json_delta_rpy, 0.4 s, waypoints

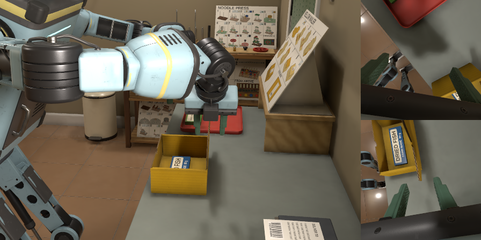R 569 -181 216, -2 47 -88, 100 5 0, 45. L 454 243 124, 0 -1 -100, 69 -73 0, 110. Base. Camera 608 -1147 610, -10 93 -36, 99 11 1

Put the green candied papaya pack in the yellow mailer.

{"right": {"position": {"x": 0.0, "y": 0.0, "z": -0.2}}, "left": {"position": {"x": 15.3, "y": 123.7, "z": -5.2}, "rotation": {"roll": 0.2, "pitch": 0.1, "yaw": -25.8}}, "base": {"forward": -0.1, "left": 0.0, "turn_left": 0.0}}
